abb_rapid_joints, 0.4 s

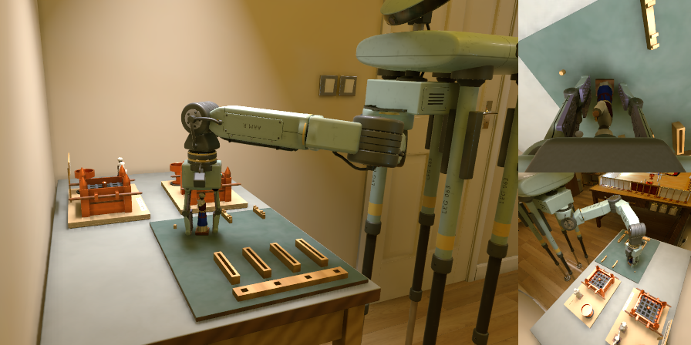R joints -50 100 86 98 79 92 -117, 745 -1 31, 0 0 -100, -93 38 0, 46. Torso joints 591. Base. Camera 1008 834 383, -42 -87 -25, -90 43 3
MoveAbsJ [-49.6,100.3,86.2,97.9,79.4,92.3,-116.6], vmax, fine, tool0;
g_MoveTo 46.2;
Set_torso [591.1];
Set_base [0.0,0.0,0.0];

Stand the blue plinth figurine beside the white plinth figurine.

g_MoveTo 23.1;
